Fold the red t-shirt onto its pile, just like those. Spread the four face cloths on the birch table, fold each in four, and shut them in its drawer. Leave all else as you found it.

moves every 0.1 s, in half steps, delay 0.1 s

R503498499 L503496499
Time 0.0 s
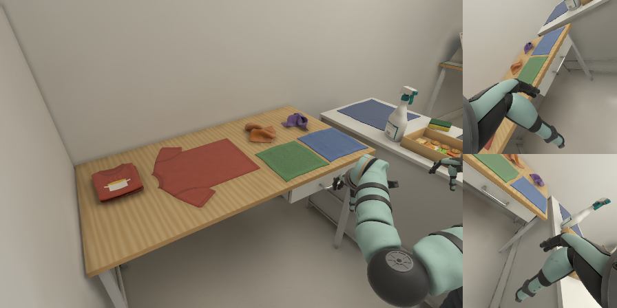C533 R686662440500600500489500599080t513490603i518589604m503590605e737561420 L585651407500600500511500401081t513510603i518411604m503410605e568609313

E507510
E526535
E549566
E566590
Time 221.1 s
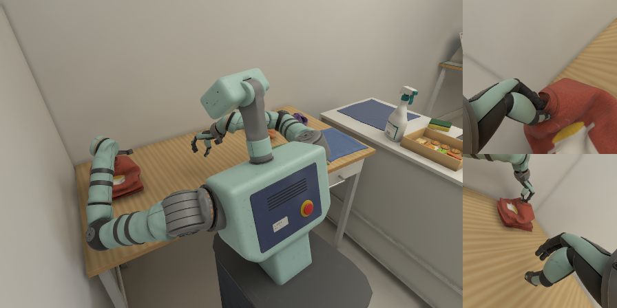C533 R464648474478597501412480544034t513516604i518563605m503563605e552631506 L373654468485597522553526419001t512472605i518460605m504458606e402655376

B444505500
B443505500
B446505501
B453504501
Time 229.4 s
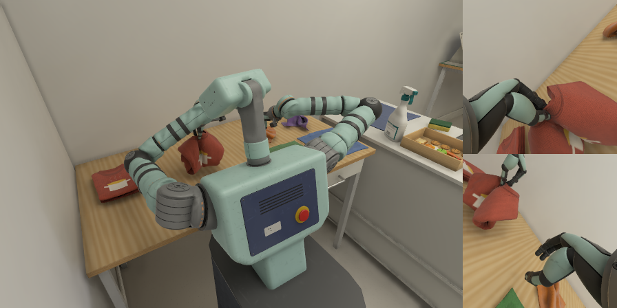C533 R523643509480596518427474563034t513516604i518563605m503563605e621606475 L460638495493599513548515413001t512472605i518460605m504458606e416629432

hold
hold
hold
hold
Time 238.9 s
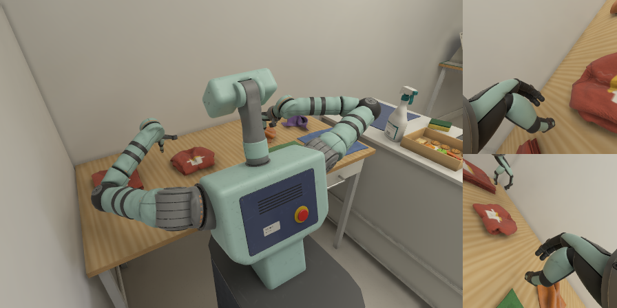C533 R522643509481597517427474563034t513516604i518563605m503563605e621607475 L417654500495598520524521405036t513485604i518436606m503436605e397642405

hold
hold
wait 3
R486498504500496500500t500502500i500499500 L501498503500498500500t500499500i500502500
R467500509500492500500t501513498i500492499m500496499 L503500506498496499500t501490499i500507499m500503500
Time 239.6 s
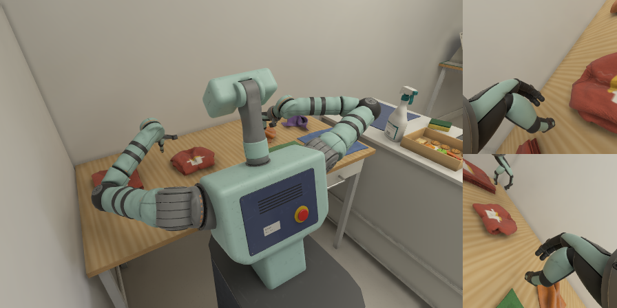C533 R522643509481597517427474564034t513516604i518563605m503563605e621607475 L417654500495598520524521405036t513485604i518436606m503436605e397642405

R454504513498488499500t500503500i500498500m500499500 L504502509497496498500t500498500i500503500m500502500
R448506515498486499500t501515497i500491498m500494499 L504502509497494498500t500492499i500506499m500503500
R442506513499486497500t499495501i500502501m500500501 L504504509497494498500t500502500i500499500m500501500
R437506515499486497500 L506504510497494498500
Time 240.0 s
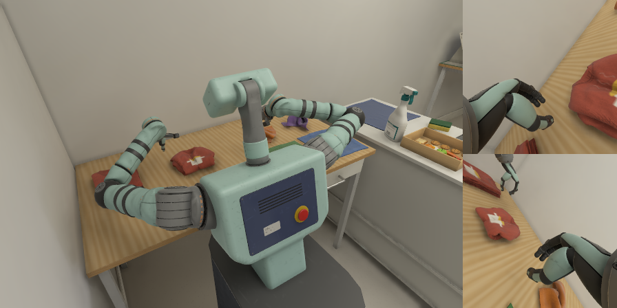C533 R513644513480597514422475557023t513523604i518558605m503561605e613621486 L418655502495598517528518406028t513480604i518441605m503439605e398642408

R431508516499486497500 L506506510497492498500
R430512518499488497500 L508508511496492500500
R427514519497488496500i500501500 L507508513496492500500
R426514518497488496500 L507508513497492498500
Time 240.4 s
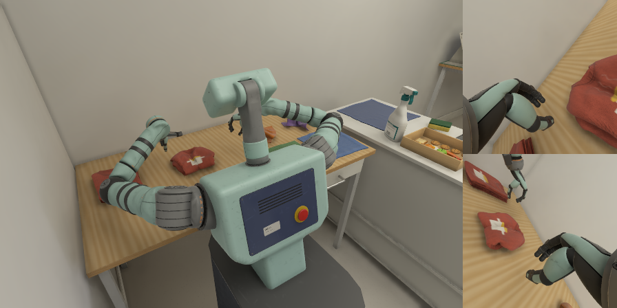C533 R497647517481598511416478549029t512519604i518560606m503561605e596630496 L419657505495599514533515407029t513482604i518440605m503439605e401641412

R426516518497490496500 L505512512495492497500
R425518520497494496500 L505514512495492497500
R425518520498496495500 L505512512495494497500
R427520519498496495500 L505514512495494497500
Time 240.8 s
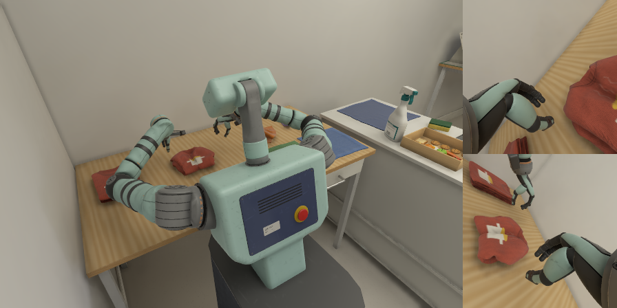C533 R480652521485599507411484543030t512518604i518561605m503561605e578635501 L420661509496599509540510409030t513482604i518440605m503439605e404642416

R430522518498496495500 L505516512497492498500
R433524517497498494500 L506518510496494500500
R438526516498498492500 L506518510494494499500
R441526515498498492500 L506518510495494497500
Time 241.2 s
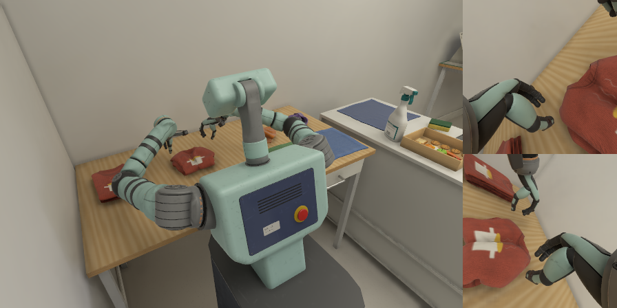C533 R464657525491600504409490540030t512518604i518561605m503561605e560636502 L421665512498600505544506410030t513482604i518440605m503439605e407642420

R446524515497500494500 L504516509497496498500
R451522514497500494500 L503516506497496498500
R459518512498500495500 L503514504497496498500
R467516509498502495500 L503512504
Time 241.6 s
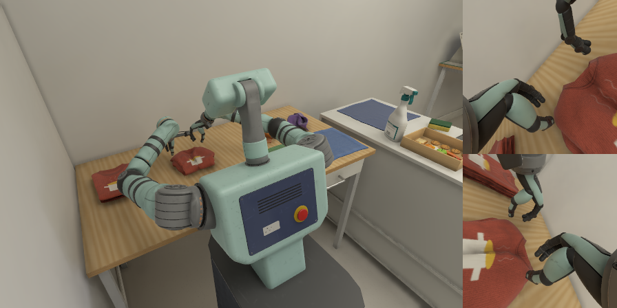C533 R452663528498600501408498538030t512518604i518561605m503561605e544636500 L422670514499600501548501412030t513482604i518440605m503439605e411643423

R484508505 L503506502500498500500
hold
hold
hold
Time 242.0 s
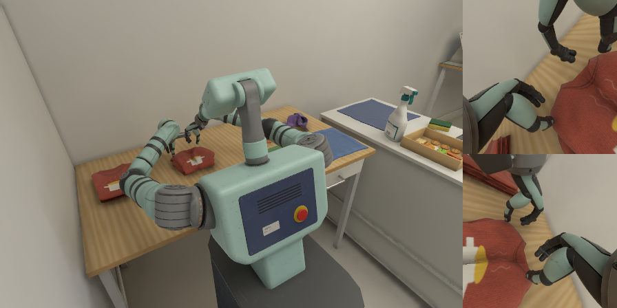C533 R447666530501600500408501539030t512518604i518561605m503561605e537635498 L422672515500600500549500413030t513482604i518440605m503439605e412644424

hold
R501498498
R501500503 L501498498500502500500
R501504507 L502502501500504500500
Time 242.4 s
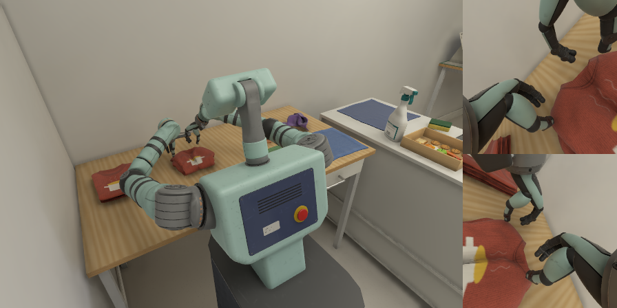C533 R447666530500600500408500539030t512518604i518561605m503561605e537635498 L422672515500600500549500413030t513482604i518440605m503439605e412644424

R500508512500502500500 L503508504500506500500
R500512516500504500500 L503510504500508500500
R498516515 L505512503500508500500
R500518512500502500500 L503514502500508500500
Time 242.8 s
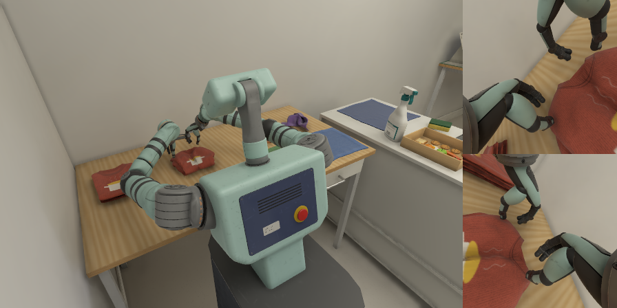C533 R446669533500600500408500540030t512518604i518561605m503561605e536636497 L422675516500600500544500410030t513482604i518440605m503439605e412644424

R502518508502502501500 L502514501
R502520505 L503514499
R501520503 L504516497
R502520501 L502516497
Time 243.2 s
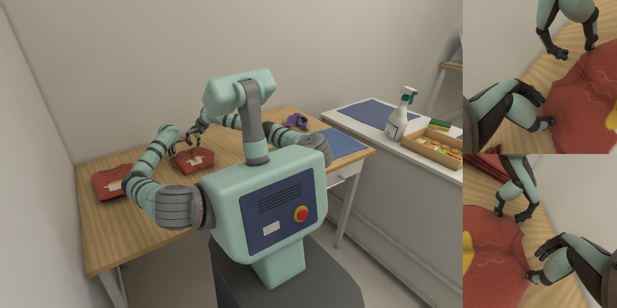C533 R446674536500600500409500541030t512518604i518561605m503561605e535638496 L423679517500600500542500409030t513482604i518440605m503439605e413646424

R503518499 L501512498
R504514497 L501510498t500500501
R504510497 L501508498
R501504498
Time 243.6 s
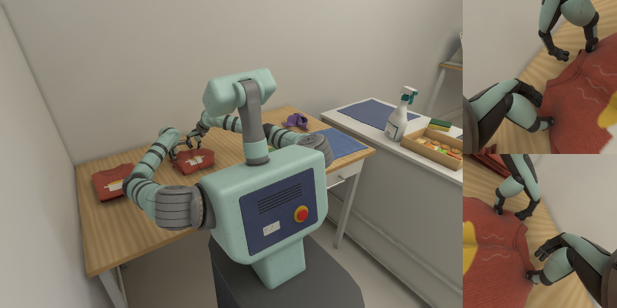C533 R446678536500600501409500541030t512518604i518561605m503561605e534640496 L423681517500600500542500409030t513482604i518440605m503439605e413647423

hold
Lt500501500
hold
hold
hold
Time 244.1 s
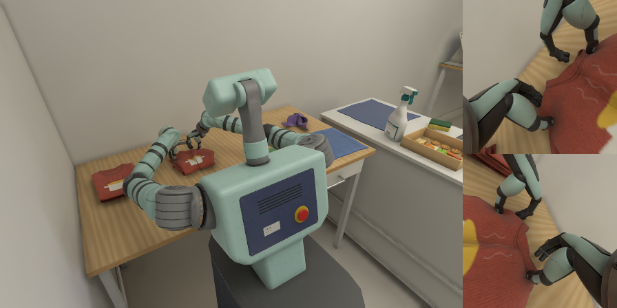C533 R446679536500600500409500541030t512518604i518561605m503561605e534640495 L423681517500600500542500409030t513482604i518440605m503439605e414647424

R500496500
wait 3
Rt500505500i500494500m500495500 L500504496t500496500i500504500m500505500
R504498497 L501504494
R505498496t500505500i500494500m500494500 L501504494t500496500i500504500
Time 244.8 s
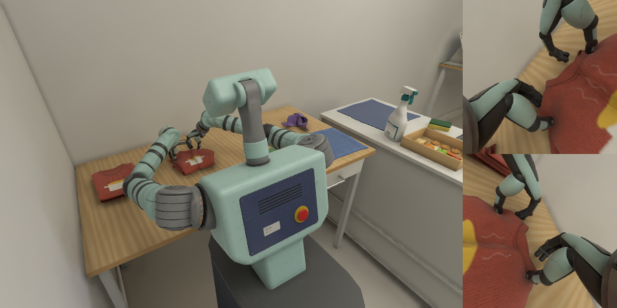C533 R446679536500600500409500541029t512519604i518560606m503560606e534640495 L423681517500600500542500409029t513482604i518441605m503440605e413647424

R505496496t500505500i500494500m500494500 L501504494t500496500i500504500m500505500
R504496497i500494500m500494500 L501504494i500504500m500505500
R504498497t500504500i500494500m500494500 L501504494t500497500i500504500m500505500
R505498496t500504500i500494500m500494500 L501504494t500497500i500505500m500505500
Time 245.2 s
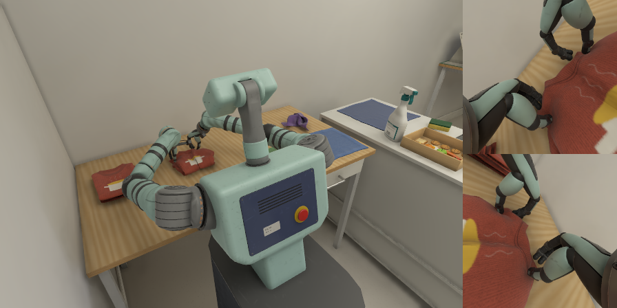C533 R447679536500600500409500541015t513525605i518552606m503553606e535640496 L423681516500600500542500409020t513478604i518445605m503446605e413648423

Rt500505500i500494500m500494500 L501504494t500497500i500505500m500505500
R504496497t500505500i500493500m500494500 L502504492t500497500i500505500m500505500
R504496497t500505500i500493499m500494500 Lt500497501i500506500m500506500
R504498497t500505500i500493498m500494499 Lt499497501i500506500m500506500
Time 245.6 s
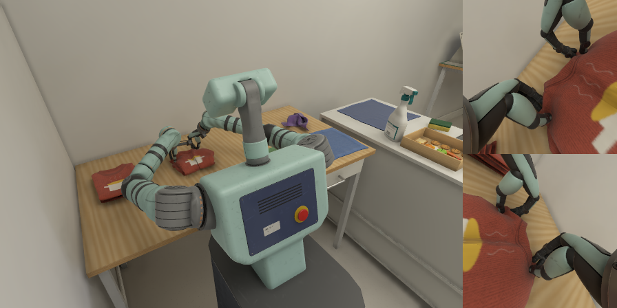C533 R447679535500600500409500541003t513529605i518545606m503546606e536641496 L423681515500600500542500409012t513475604i518450606m503451606e412648422

Rt500505500m500494499 Lt499496500i500507499m500506499
Rt500506500 L502506497t499494500i500508499m500507499
Rt500507499 Lt499497500i500508498m500507499
Rt500508499 Lt500499500m500507499
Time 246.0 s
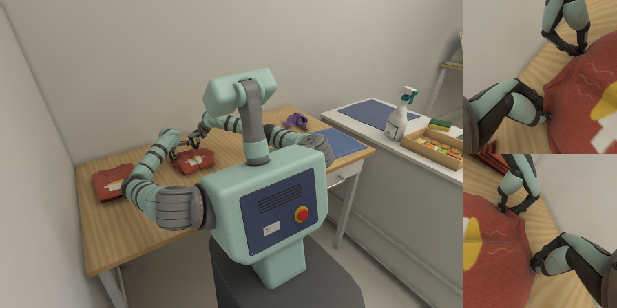C533 R448679535500600500409500541000t512533605i518541605m503539605e536641496 L423681515500600500542500409006t513473605i518454606m503456606e412648422

Rt501510496i499496498m501497498 Lt500491497i499507497m501505497
Rt503523490i498487494m501492496 Lt502477492i497515494m501508495
R501496498t505533481i497479489m501488493 Lt503466483i497522488m502512492
Rt505534479i497477487m501487492 Lt504464481i495524487m502513492
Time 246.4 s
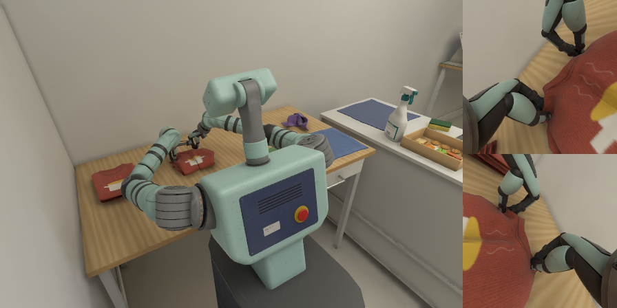C533 R448679535500600500409500541000t512536605i518542605m504539605e536641496 L423681515500600500542500409001t513472605i520457606m503459606e412648422

Lt504464481
Rt506531481m501489493 Li495524487m502513493
Rt506530481
Li496525486
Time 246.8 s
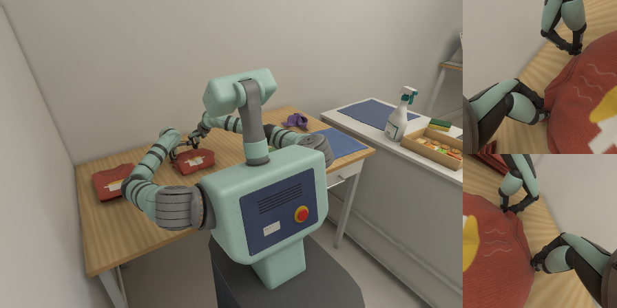C533 R448679535500600500409500541000t511540603i518538604m503538605e536641496 L424681515500600500542500409000t513469605i519457606m503460606e412648422

Li496525486m502514492
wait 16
Lt505464481
hold
hold
Lt505464480
hold
hold
hold
hold
hold
R505486496499502502500 L501494494500502500500
R508474493501504503500 L503482490502502501500
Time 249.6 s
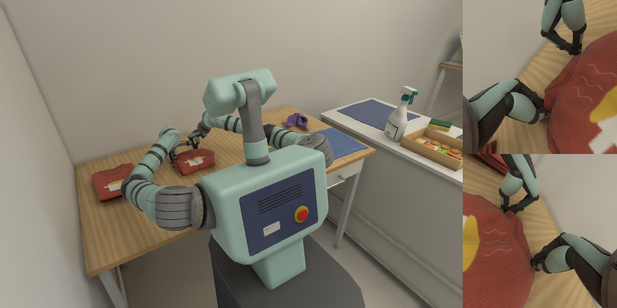C533 R448679535500600500409500541000t511540603i518538604m503538605e536641496 L423681515500600500542500409000t513469605i518457606m503460606e412648422

R513466489502504505500 L504470489503502502500
R515460485502504505500 L505460487505502503500
R516458484502504505500 L506456485505502503500
R519458483502504505500 L505456482505504503500
